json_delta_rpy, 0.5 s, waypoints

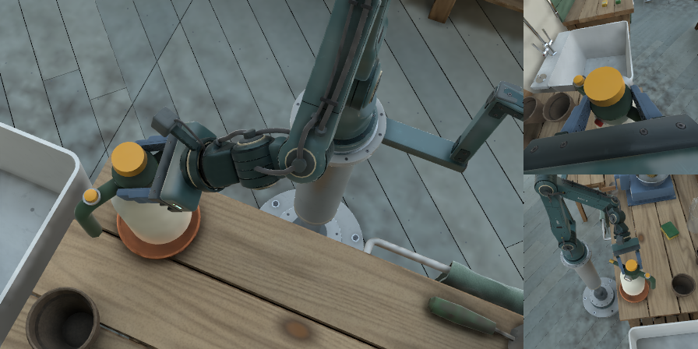R 293 -224 253, 13 -81 -58, -99 -17 1, 65. Camera 509 61 1003, -34 -15 -93, -39 92 0

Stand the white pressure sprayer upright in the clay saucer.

{"arm": {"position": {"x": -1.3, "y": -5.6, "z": -4.4}, "rotation": {"roll": -0.3, "pitch": -0.3, "yaw": -0.4}, "grip": 0.50}}
